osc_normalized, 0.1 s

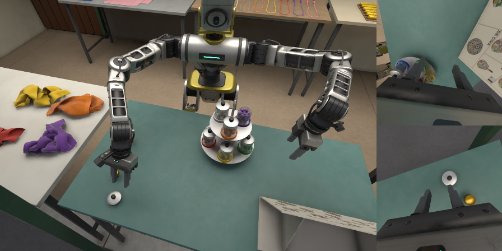R 672 -266 113, 43 -8 -90, -19 -98 0, 41. L 480 337 202, -1 -17 -99, 100 -3 -1, 68. Base. Camera 967 53 832, -64 -13 -76, -18 98 -2

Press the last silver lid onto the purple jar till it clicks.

[0.049, -0.067, -0.083, -0.006, -0.019, 0.012, 0.25, 0.000, 0.000, 0.000, 0.000, 0.000, 0.000, -0.24, 0.000, 0.000, 0.000]
